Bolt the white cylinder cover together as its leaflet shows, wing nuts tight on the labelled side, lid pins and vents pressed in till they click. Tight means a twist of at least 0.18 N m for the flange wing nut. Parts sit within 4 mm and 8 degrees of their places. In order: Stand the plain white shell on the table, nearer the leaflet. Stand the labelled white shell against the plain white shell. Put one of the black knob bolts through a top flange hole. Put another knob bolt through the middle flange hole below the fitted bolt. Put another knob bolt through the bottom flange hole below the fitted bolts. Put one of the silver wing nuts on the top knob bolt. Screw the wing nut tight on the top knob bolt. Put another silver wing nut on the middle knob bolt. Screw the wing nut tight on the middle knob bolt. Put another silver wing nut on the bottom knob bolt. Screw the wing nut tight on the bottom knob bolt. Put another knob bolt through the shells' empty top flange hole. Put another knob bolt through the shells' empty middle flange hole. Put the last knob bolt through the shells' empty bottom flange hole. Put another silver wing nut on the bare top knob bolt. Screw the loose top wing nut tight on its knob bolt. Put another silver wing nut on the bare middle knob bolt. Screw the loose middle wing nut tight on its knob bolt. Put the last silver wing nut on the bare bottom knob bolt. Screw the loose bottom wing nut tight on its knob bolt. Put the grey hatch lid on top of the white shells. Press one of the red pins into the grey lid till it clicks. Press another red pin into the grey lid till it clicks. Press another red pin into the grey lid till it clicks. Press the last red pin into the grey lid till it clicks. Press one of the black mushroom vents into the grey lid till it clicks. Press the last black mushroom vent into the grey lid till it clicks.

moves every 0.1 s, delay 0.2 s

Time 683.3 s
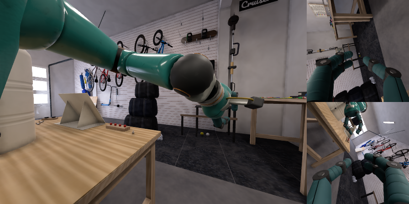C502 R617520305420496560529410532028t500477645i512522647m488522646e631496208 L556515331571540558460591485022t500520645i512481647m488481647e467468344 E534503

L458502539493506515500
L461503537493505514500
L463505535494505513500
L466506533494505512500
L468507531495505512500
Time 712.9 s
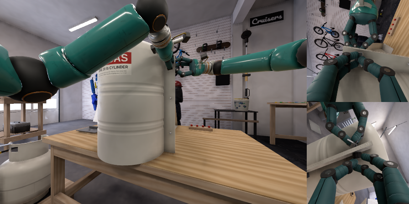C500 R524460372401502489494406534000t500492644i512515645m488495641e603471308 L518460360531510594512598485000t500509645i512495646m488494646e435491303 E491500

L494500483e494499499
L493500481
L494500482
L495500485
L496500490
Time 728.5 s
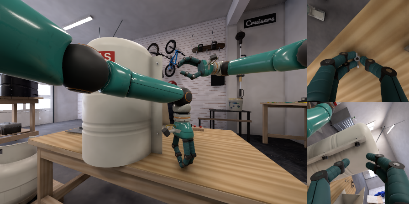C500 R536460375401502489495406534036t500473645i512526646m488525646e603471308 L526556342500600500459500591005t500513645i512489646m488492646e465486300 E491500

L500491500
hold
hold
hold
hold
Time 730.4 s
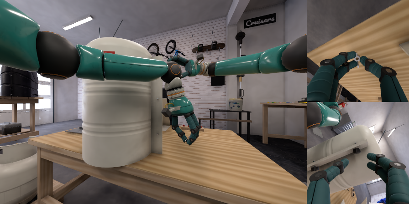C500 R519460372402500483494407535040t500471645i512528646m488528646e597472311 L530533336529596505435515575005t500513646i512489646m488492646e444477304 E491500

L497460492499478477500
L496462494499479477500t500494498i500505498
L493463496499479477500t500496498i500503498m500502499
L491463498499478478500e472503492
L489464499500478478500
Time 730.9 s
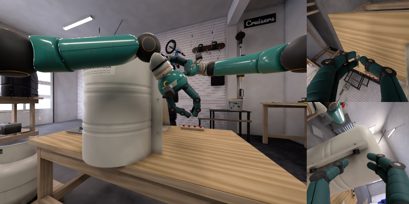C500 R519460372402500482493407536040t500471645i512528646m488528646e597472312 L530510332560575526423546544005t500513646i512489647m488492647e422477302 E491500

L487465501500478477500
L484466503499478477500
L482466506500478477500
L481467507500478478500t500495499i500504499m500503499
L478468509500478478500m500504499
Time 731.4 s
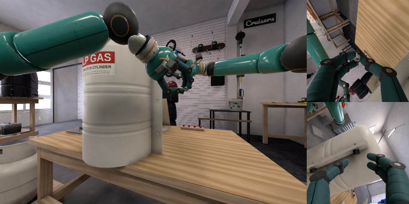C500 R519460372402500482493407536040t500471645i512528646m488528646e597472312 L524489333570547554438577514005t500513645i512489646m488492647e411483298 E491500

L476469511500478477500t500494498i500505499
L474470513500478477500m500504498
L473471514500478478500e509509502
L475474514500481481500
L478478512501484484500
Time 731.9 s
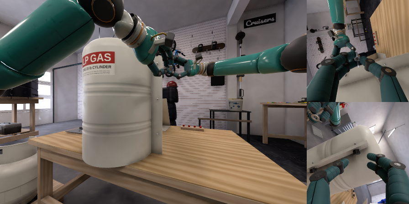C500 R519460372402500482493407536040t500471645i512528646m488528646e597472312 L511471339555519582475597495005t500513646i512489646m488492647e412493297 E491500

L484486509500488489500
L490492506500493493500
L495496503501496497500t500495498i500504498m500503499
Lt500496498m500502499
hold
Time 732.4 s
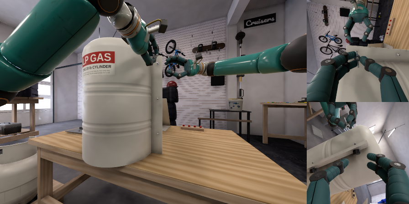C500 R519460372402500482493407536040t500471645i512528646m488528646e597472312 L500460345535507594503600492005t500513646i512489647m488493646e416494298 E491500

Li500503499
Rt500504500i500496500m500496500
R496501500t500504499i500497500m500497500
R492501500500499500500t500514496i500490498m500490498
R488502500t500503500i500498500m500498500
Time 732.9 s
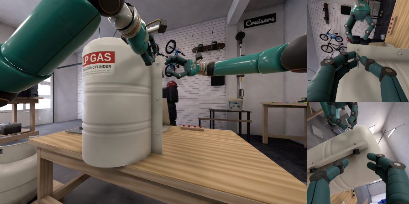C500 R519460372402500482493407536038t500472645i512527646m488528646e597472312 L499460346533506594503600493005t500513646i512489646m488492646e416494298 E491500

R485502499500499500500t500511497i500491498m500491498
R485502498t500494502i500503501m500502501
R486501498t500494502m500503501
R489500498
R492500498
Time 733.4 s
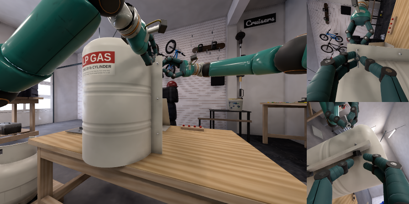C500 R512461371402500480493407536020t500482643i512519645m488519645e594473313 L499460346533506594503600493005t500513646i512489646m488492646e416494298 E491500

hold
hold
hold
hold
Rt500504500i500496500m500496500
Rt500505500
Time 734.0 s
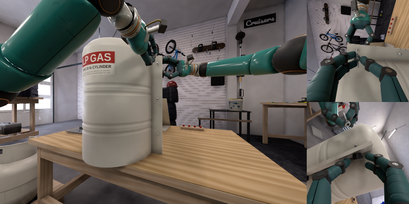C500 R509461371402500481493407536031t500475646i512524646m488524646e593473314 L499460346533506594503600493005t500513646i512489646m488492646e416494298 E491500

Rt500505500i500496500m500495500
Rt500505500i500496500m500495500
Rt500505500i500496500m500495500
Rt500505500i500496500m500495500
Rt500505500i500496500m500495500
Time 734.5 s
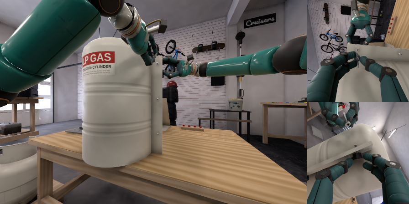C500 R509461371402500481493407536019t500482646i512519646m488518646e593473314 L499460346533506594503600493005t500513646i512489646m488492646e416494298 E491500

Rt500499500i500501500m500495500
Rt500499499m500495500
Rm500495500
Rm500495500
Ri500499500m500495500
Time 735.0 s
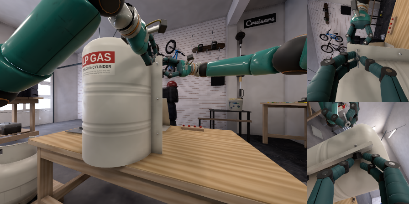C500 R509461371402500481493407536014t500483646i512519647m488510647e593473314 L499460346533506594503600493005t500513646i512489646m488492646e416494298 E491500

Rt500504499i500496499m500497499
Rt500516493i500486495m500489494
Rt500527486i500478491m500482489
Rt500527485i500475489m500482489
Rt500524487i500473488m500488494
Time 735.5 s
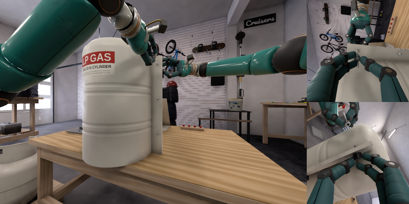C500 R509461371402500481493407536005t500487644i512518647m488500643e593473314 L499460346533506594503600493005t500513646i512489646m488492646e416494298 E491500

Ri500472487 Li500504498m500502500
Rt500522487i500477490
Rt500518491i500483493m500492496
Rt500506497i500494498m500497498
Rt500499500i500501500m500501500
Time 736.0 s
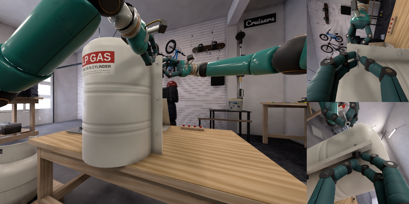C500 R509461371402500481493407536000t500492643i512515646m488495641e593473313 L499460346533506594503600493005t500513646i512489646m488492647e416494298 E491500

Rt500498500i500502500m500502500
Rt500497500i500503500m500503500
R499500499t500495500i500504500m500504500
Rt500485502i500512500m500519503
Rt500479502m500520504
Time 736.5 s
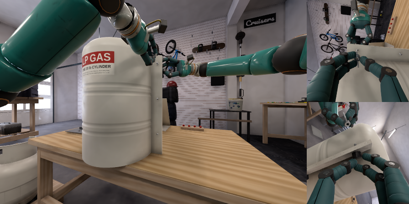C500 R509461371402500481493407536001t500489643i512518646m488498641e593473314 L499460346533506594503600493005t500513646i512489646m488492647e416494298 E491500

Rt500480502i500506500m500523504
Rt500493501m500516502
Rt500500501m500510502
Rm500505501
Rt500502500
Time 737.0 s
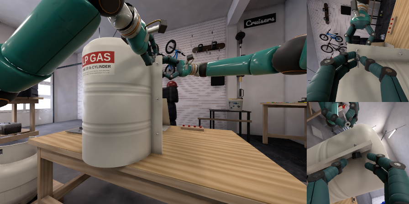C500 R508461371402500480493407536041t500468645i512528646m488524646e593473314 L499460346533506594503600493005t500513646i512489646m488492647e416494298 E491500

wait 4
R503500500
R506500501
R511500502
R514500503
R516500503
